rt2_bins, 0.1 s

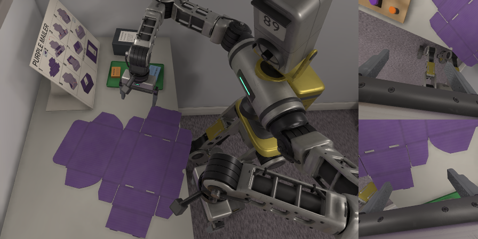R 427 -161 133, 8 4 -100, 88 -46 5, 110. L 345 298 268, 0 0 -100, 0 -100 0, 110. Base. Camera 495 419 892, -21 -50 -84, -96 27 8

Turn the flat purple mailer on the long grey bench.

0 125 126 128 126 132 126 0 128 128 128 128 128 128 0 128 128 128
